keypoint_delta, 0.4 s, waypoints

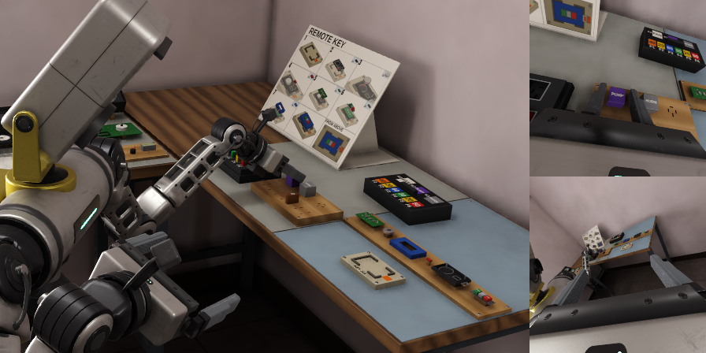R -51 504 928, 50 15 85, 77 37 -52, 110. L 120 744 1872, 73 55 40, 48 0 -88, 40. Base. Camera 792, 3 37 93, 100 -7 0

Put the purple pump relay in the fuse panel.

L500501500482500535520500466 B500500500
